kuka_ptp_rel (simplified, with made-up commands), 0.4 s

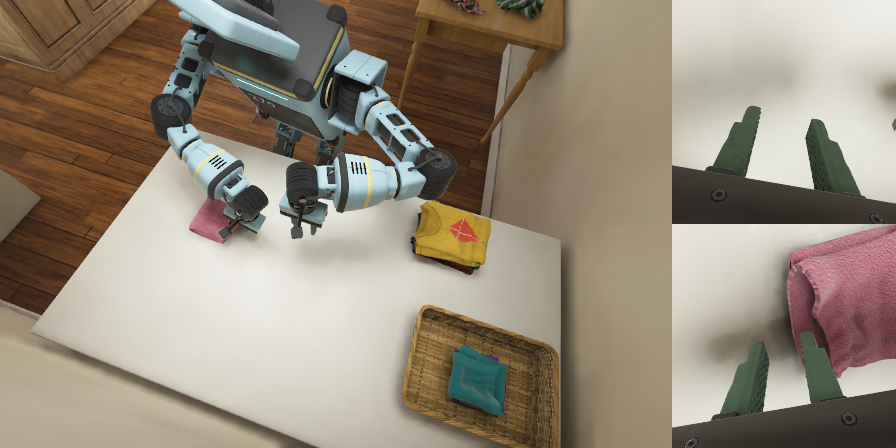R joints 118 -15 -108 66 92 -95 75, 473 68 43, 3 -37 -93, 8 -93 37, 28. L joints 128 62 -91 119 98 -95 65, 437 288 176, 1 0 -100, 12 -99 0, 40. Torso joints 392. Base. Camera 776 510 969, -43 -17 -88, -45 89 5

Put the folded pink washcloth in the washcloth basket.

R: PTP_REL {A1 2.98, A2 2.98, A3 2.60, A4 4.40, A5 2.61, A6 1.99, A7 0.80}
